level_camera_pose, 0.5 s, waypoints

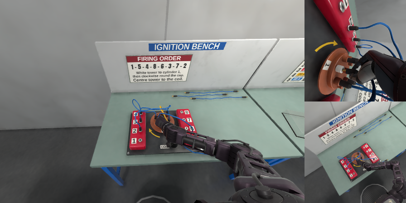R 69 623 426, 35 66 66, -89 0 46, 4, tips 11 27 104, 13 49 105, 6 38 53, -9 36 47, -18 35 43. Base. Camera 1568, 0 71 70, 100 0 0
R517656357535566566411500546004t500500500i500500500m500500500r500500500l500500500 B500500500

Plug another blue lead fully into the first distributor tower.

R517655357535566566411500546000t503513497i503485495
